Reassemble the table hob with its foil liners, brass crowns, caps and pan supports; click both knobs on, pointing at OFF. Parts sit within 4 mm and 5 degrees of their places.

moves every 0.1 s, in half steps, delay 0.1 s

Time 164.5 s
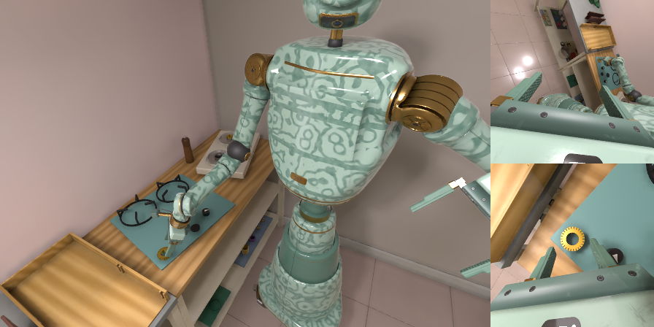C536 R416695397453587487471499596065e486630460 L579594323427568498460459582110e661599365

R496512501500500500500
hold
hold
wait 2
R498506501
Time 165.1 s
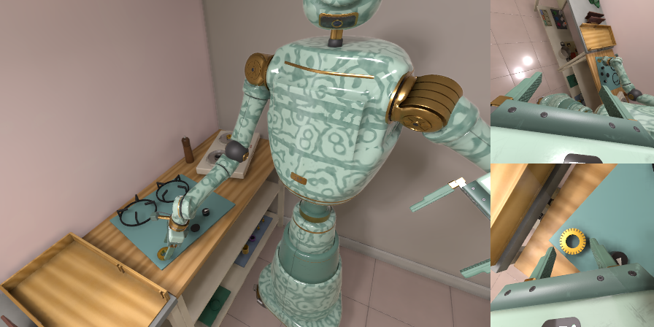C536 R415697397453587487471499596065e484629458 L580594323427568498460459582110e661599365

R494514499
R490520498
R489522499
R489516499
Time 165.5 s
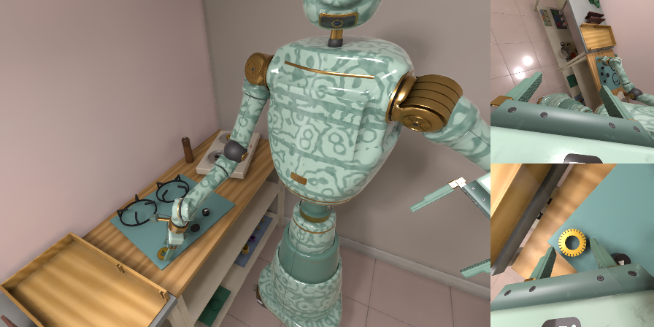C536 R414700396453587487471499596065e483629457 L580594323427568498460459582110e661599365

R494510499
R497504500
hold
R500500500
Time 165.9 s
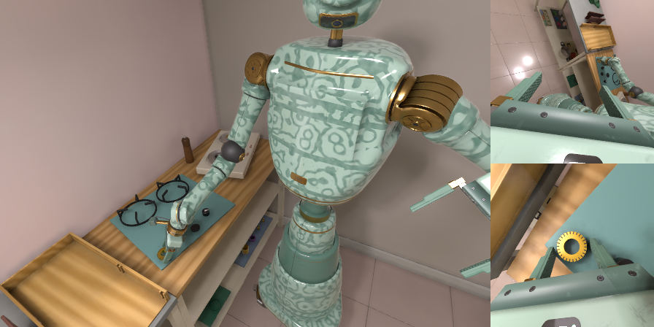C536 R412703396453587487471499596065e481627455 L580594323427568498460459582110e661599365

R500500500500500500460
R500500500500500500460
R500500500500500500460
R500500500500500500490
